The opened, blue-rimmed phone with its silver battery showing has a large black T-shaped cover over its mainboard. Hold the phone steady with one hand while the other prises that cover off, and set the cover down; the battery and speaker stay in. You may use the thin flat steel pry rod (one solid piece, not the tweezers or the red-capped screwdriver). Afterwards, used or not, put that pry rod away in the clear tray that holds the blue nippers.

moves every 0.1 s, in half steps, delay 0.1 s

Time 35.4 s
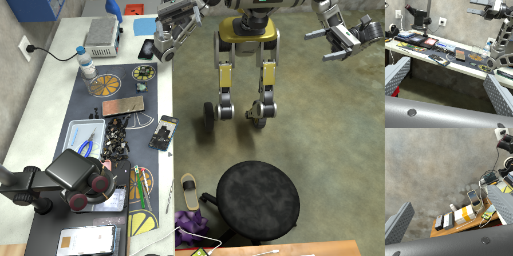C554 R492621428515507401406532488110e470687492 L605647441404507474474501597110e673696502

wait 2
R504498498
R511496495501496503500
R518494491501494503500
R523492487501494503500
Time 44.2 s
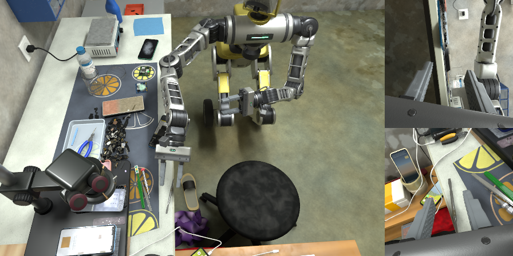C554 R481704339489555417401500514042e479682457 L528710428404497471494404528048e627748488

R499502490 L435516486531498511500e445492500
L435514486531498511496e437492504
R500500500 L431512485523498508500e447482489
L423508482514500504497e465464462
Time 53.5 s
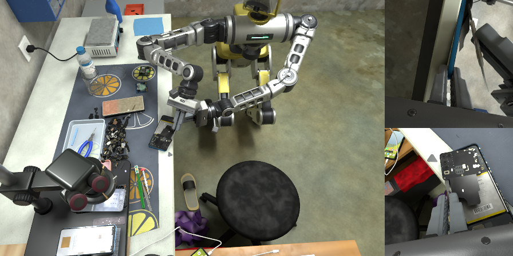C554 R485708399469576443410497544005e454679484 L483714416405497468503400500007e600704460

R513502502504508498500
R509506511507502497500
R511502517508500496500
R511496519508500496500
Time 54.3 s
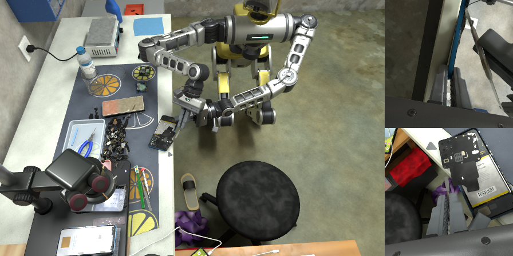C554 R489708403469581451413497550005e456678480 L483714416405497468503400500007e600704460

R495482489
R486468478
R460474473493494503500
R435490471484486506500
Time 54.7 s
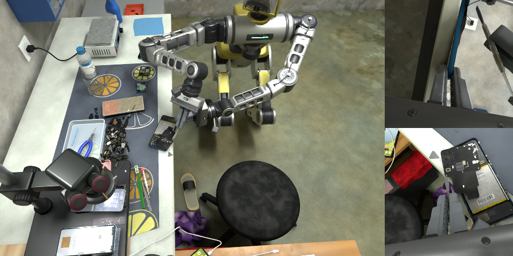C554 R487704400469581450413497549005e457677479 L483714416405497469503400500007e600704460

R417500469479482506500
R413504469479480506500
R412506470479482506500
R413506471478482507500
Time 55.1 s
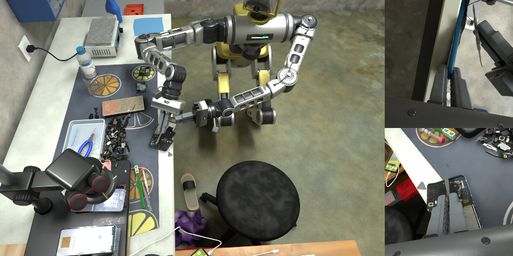C554 R468704393474571435407500537005e451680490 L483714416405497469503400500007e600704460

R415508472478482507500
R421510474482482505500
R444518482488488504500
R471528493492494502500
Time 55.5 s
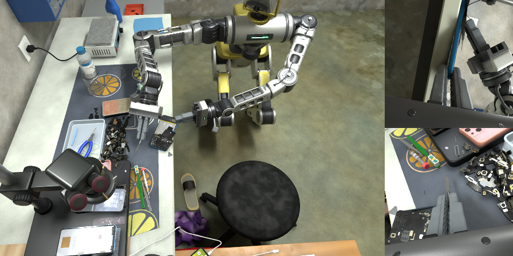C554 R450706387480560423403500525005e448683499 L483714416405497469503400500007e601704460

R491532496
R497528498500500500514
R500516500
hold
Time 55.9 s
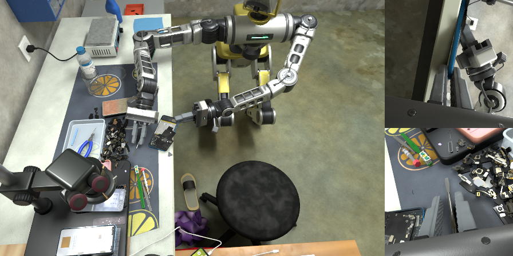C554 R448712386481558421403499523019e447684501 L483714416405497469503400500007e600704460

hold
hold
hold
R503478499
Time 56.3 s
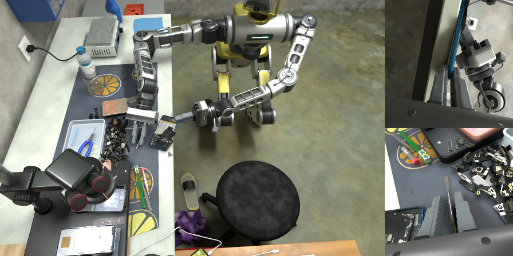C554 R448712387481558421403499523019e447684501 L483714416405497469503400500007e600704460

R507458500500502500522
R524458504502510501500
R542466506502520501540e507488476 Le500500500
R555480508502530501531e512488464
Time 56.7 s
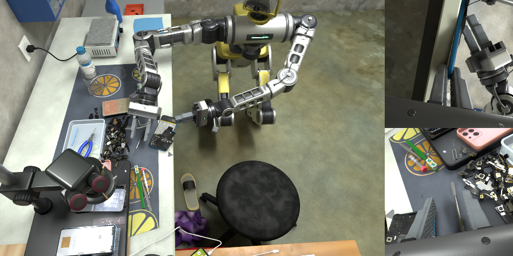C554 R452705387477559422404499528055e448683500 L483714416405497468503400500007e600704460

R560490511502534501517
R564496512501528503500
R563498510501518503500
R555504508502510501500
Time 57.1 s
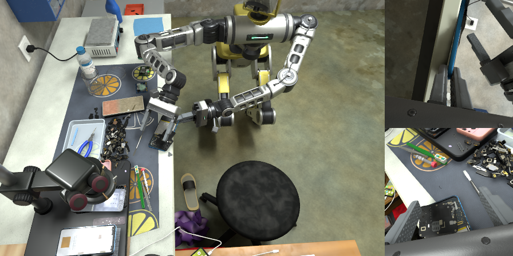C554 R466702389460559430412497548086e451681491 L483714416405497468503400500007e600704460

R543506504
R522504503
hold
hold
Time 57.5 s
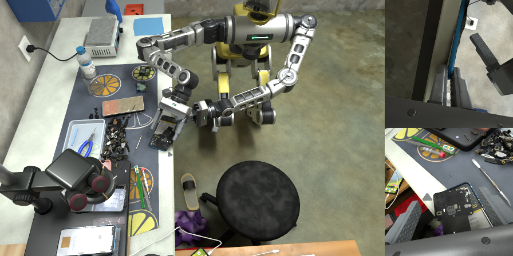C554 R473703390458559431414497551086e453681485 L482714416405497468503400500007e600704460

R497518491501498498495
R494534487
R496534488500498500497
R497526493
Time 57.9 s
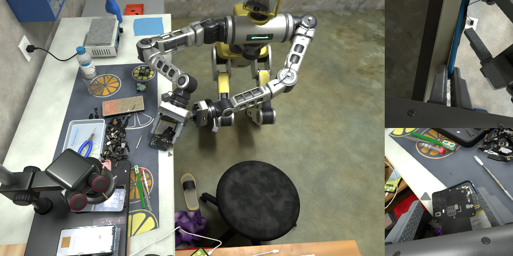C554 R472708389459559431413497550078e454682485 L483714416405497469503400500007e600704460

R501518496
R502514497
hold
hold
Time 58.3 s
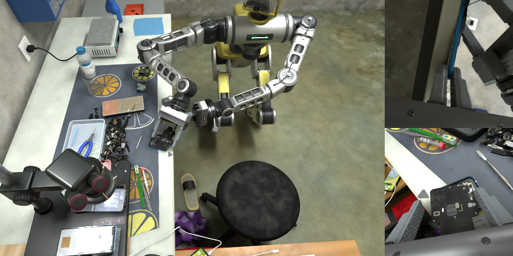C554 R472711388459559431413497549078e454683485 L483714416405497468503400500007e600704460

R502500501500500500495
hold
R500500500500500500495
hold
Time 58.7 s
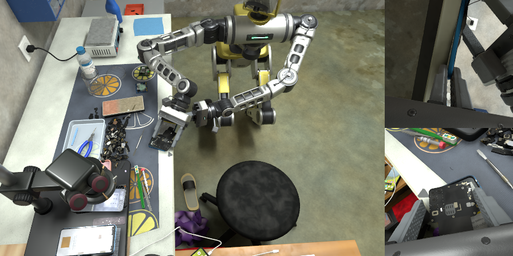C554 R473711388459559431413497549068e454683485 L483714416405497468503400500007e600704460

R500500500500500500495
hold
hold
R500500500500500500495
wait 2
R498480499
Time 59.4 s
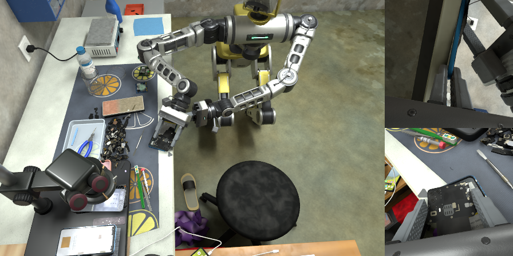C554 R473711388459559431413497549066e454683485 L483714416405497468503400500007e600704460

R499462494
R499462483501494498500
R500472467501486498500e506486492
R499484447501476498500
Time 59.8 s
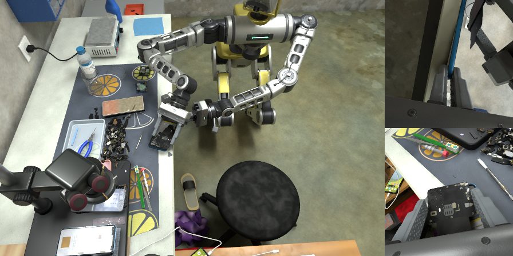C554 R473705386460560430412497548067e454682484 L483714416405497468503400500007e600704460

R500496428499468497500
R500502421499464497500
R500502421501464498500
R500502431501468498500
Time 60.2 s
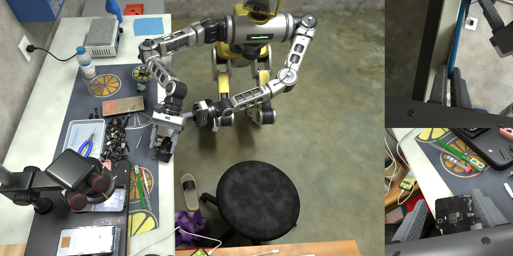C554 R472703372478561424404499527067e457681479 L483714416405497468503400500007e600704460

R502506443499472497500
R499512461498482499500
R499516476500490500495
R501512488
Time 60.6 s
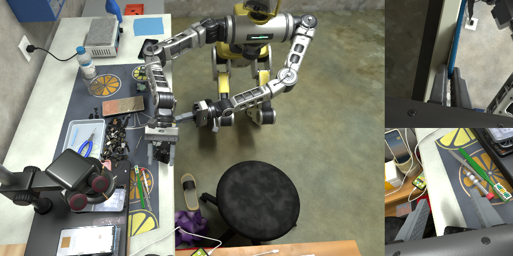C554 R472705359494561421400500508061e462682472 L483714416405497469504400500007e600704460

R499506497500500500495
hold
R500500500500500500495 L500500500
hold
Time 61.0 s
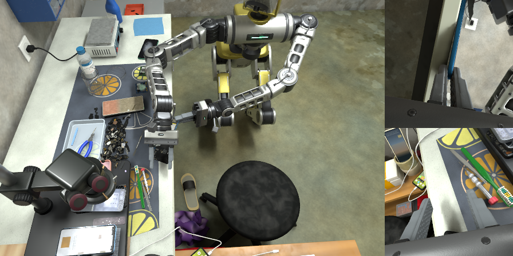C554 R472706358495562421400500506051e463682471 L483714416405497469503400500007e600704460

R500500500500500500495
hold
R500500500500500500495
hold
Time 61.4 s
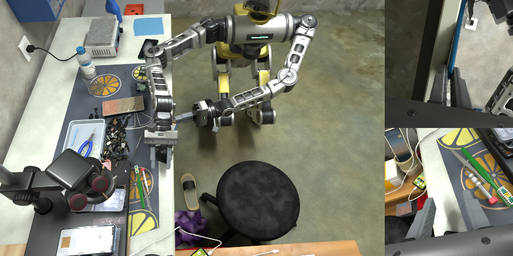C554 R472706358495562421400500506041e463682471 L483714416405497468503400500007e600704460

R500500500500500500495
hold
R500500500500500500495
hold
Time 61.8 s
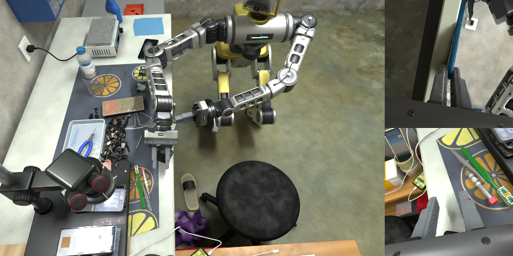C554 R472706358495562421400500506031e463682471 L483714416405497468503400500007e600704460

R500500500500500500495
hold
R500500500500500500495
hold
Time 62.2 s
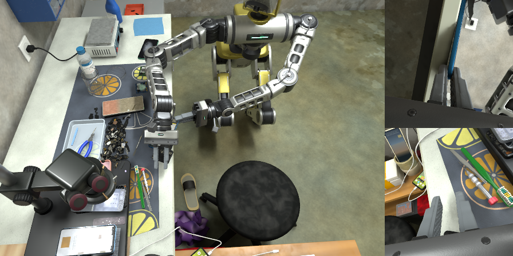C554 R472706358495562421400500506021e463682471 L483714416405497468503400500007e601704460

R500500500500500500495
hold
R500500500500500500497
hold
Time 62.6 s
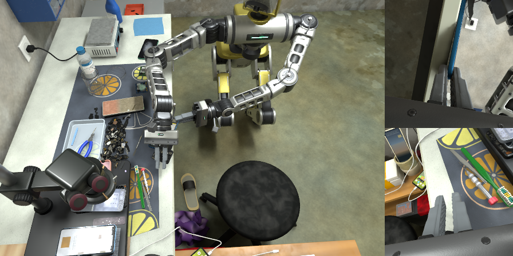C554 R472706358495562421400500506011e463682471 L483714416405497468503400500007e600704460

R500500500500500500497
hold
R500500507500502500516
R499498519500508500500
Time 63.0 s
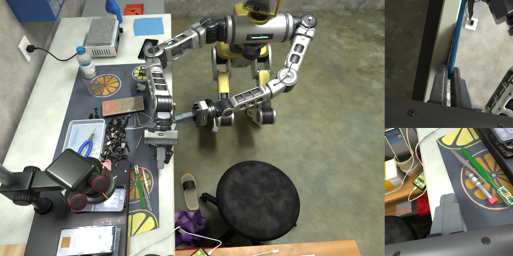C554 R472706358495562421400500506000e463682471 L483714416405497468503400500007e601704460

R497494534500512500537
R496492545500516500500
R495492552500520500528
R496492553500520500500
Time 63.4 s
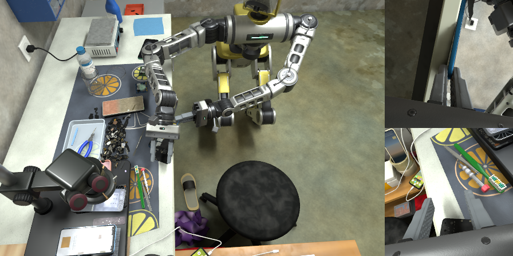C554 R472705364489561422401500514046e459682476 L483714416405497468503400500007e600704460

R496492545500516500513
R498494532500512500500
R499498519
R500500507500502500500
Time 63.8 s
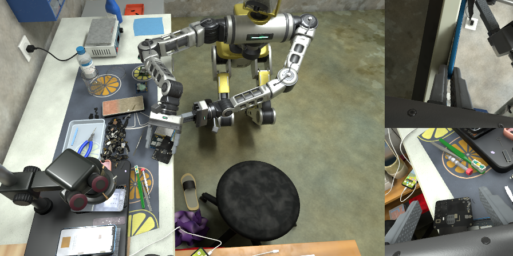C554 R471703374479561424404500527086e455682482 L483714416405497468503400500007e600704460

hold
hold
R500500500
R501504498504502501497
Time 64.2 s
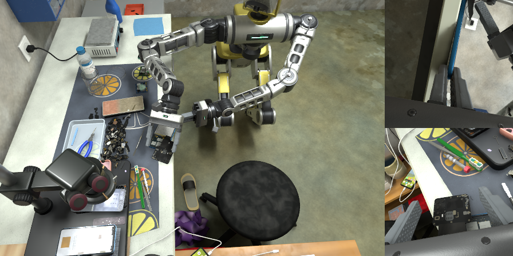C554 R471703375478561424404500528086e455682482 L483714416405497468503400500007e600704460

R499512497512506501500
R501520496516510501497
R502522497518514502500
R502522497517512504500
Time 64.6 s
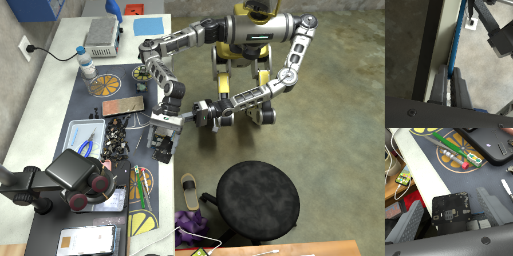C554 R471706375475566430405497531080e457681479 L483714416405497468503400500007e600704460

R502520497511508502500
R501518498504504501500
R500520500
R500516500
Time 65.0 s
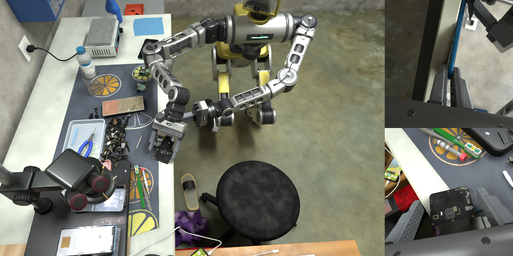C554 R472710374469572437408493537080e461681474 L483714416405497468503400500007e600704460

R500508500
hold
hold
R500500500502500501494
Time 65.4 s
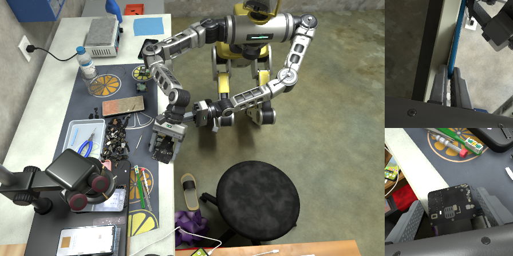C554 R472712374469572437407493537080e461682474 L483714416405497468503400500007e600704460

hold
R500500500500500500494
hold
R500500500500500500494
